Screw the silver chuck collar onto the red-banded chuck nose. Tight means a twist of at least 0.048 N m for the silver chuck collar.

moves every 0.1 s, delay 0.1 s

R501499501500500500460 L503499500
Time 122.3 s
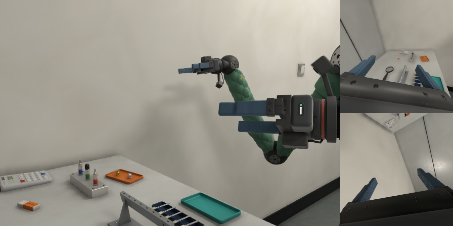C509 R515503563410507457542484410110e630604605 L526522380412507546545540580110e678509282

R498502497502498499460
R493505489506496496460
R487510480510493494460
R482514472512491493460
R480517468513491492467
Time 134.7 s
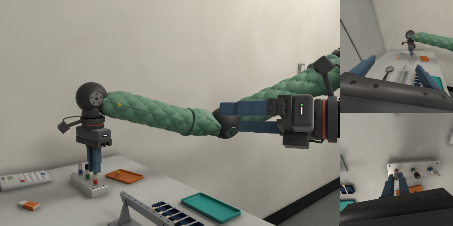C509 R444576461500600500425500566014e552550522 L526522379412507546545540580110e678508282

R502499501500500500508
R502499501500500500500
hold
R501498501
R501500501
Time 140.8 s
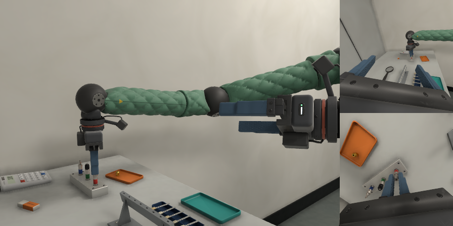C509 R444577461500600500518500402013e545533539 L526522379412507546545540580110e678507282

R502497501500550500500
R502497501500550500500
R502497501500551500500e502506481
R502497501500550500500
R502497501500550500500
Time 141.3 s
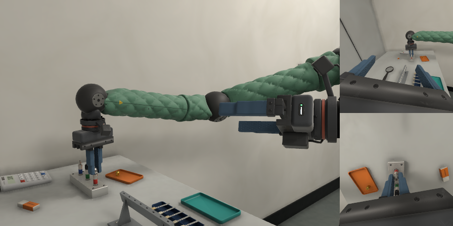C509 R444577461500600500423500436013e547539536 L526522379412507546545540580110e678507282

R502497501500551500500
R502497501499550500500
R502497501499551500500
R502497501500550500500e502504479
R502497501500547500500
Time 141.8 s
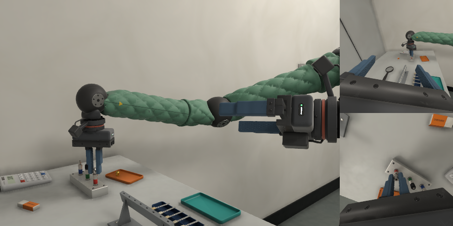C509 R444577461500600500404500528013e548543532 L526522379412507546545540580110e678507282

R502497501500529500500
R502497501499509500500
hold
hold
R502497501500499500510
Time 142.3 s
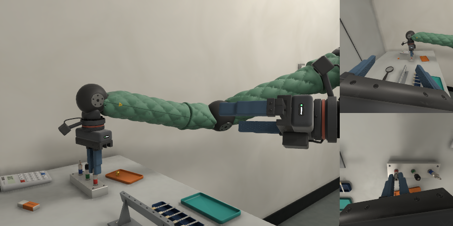C509 R444577461500600500420500560013e549545531 L526522379412507546545540580110e678507282

R502497501500499500508
hold
hold
R501499501500496500500
R500499501500478500500
R500498501500459500500
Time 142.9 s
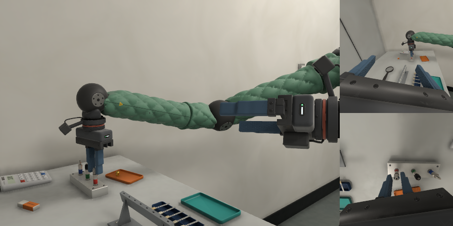C509 R444577461500600500416500554023e549544531 L526522379412507546545540580110e678508282

R501497502500451500500
R502498501500449500500
R502498501500448500500e496489495
R501498501500449500500
R501499501500448500500
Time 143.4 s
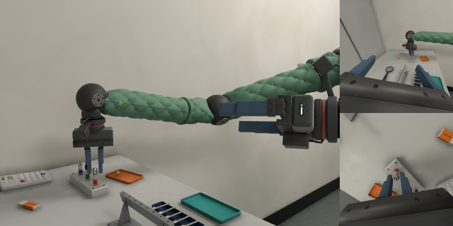C509 R444577461500600501404500473021e547540535 L526522379412507546545540580110e678508282

R501498501499448500500
R501497500499448500500
R501497501500448500500e497490492
R502498501500449500500
R502499501500450500500
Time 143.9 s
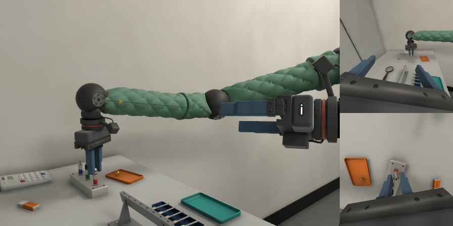C509 R444577461500600500471500404021e545535538 L526522379412507546545540580110e678508282

R501498501500449500500
R501498501500448500500
R502498501499449500500e497494491
R501498501499450500500
R501498501500449500500
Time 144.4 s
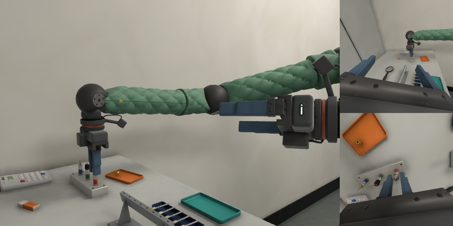C509 R444577461500600500571500430021e544530541 L526522379412507546545540580110e678508282

R501497501500449500500
R501498501500449500500
R502498501500449500500
R502498501500448500500e499496489
R501498502499449500500
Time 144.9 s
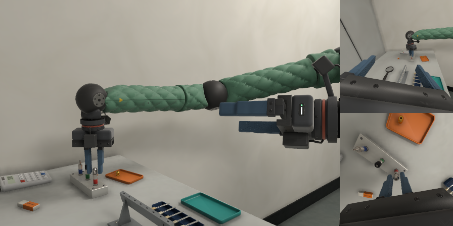C509 R444577461500600500599500511021e543526542 L526522379412507546545540580110e678508282

R501499501500448499500
R501498501500449500500
R502498500500449500500
R501498502500449500500
R501497501500449500500
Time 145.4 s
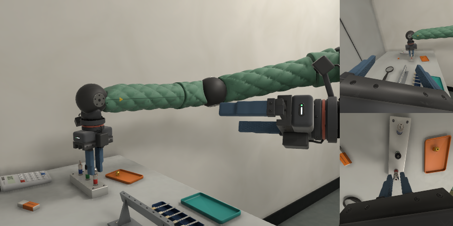C509 R444577461500600500546500589021e542523543 L526522379412507546545540580110e678508282

R501498501500452500500e499499487
R502499500500470500500
R502499501500490500500
R501498501
hold
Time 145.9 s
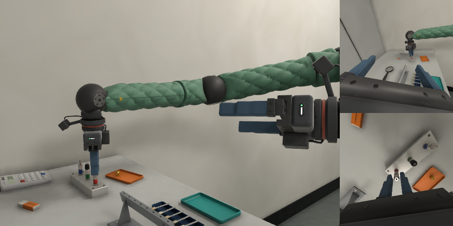C509 R444577461500600501482499598021e542521543 L526522379412507546545540580110e678508282

hold
hold
R501498501499500500479
hold
R502498501500500500500
hold
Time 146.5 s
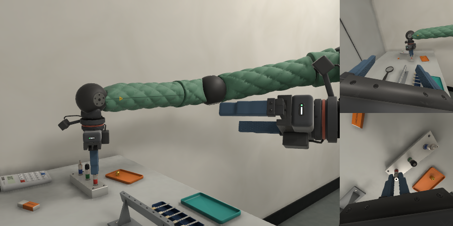C509 R444577461500600500482500598014e542522543 L526522379412507546545540580110e678508282

R502499501500512500500
R502499501500533500500
R502498501500547500500
R502498501500551500500
R502498501500551499500
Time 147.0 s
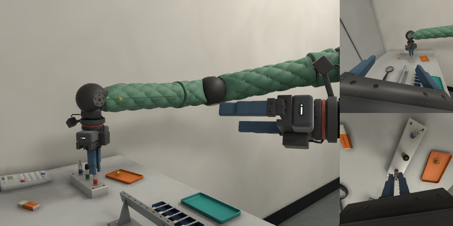C509 R444577461500600500534500594013e542522543 L526522379412507546545540580110e678508282

R502498501500551500500e501508483
R502498501500551500500
R502498501500551500500
R502498501500553500500
R502498501499551500500
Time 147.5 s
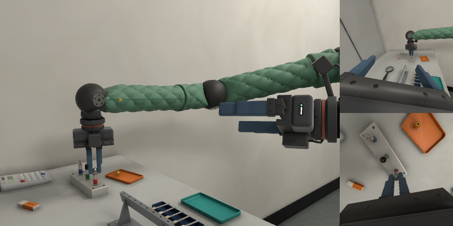C509 R444577461500600500599500513013e543526542 L526522379412507546545540580110e678507282

R502498501499551500500
R502498501500552500500e501508483
R502498501500552500500
R502498501499551500500
R502498501500551500500
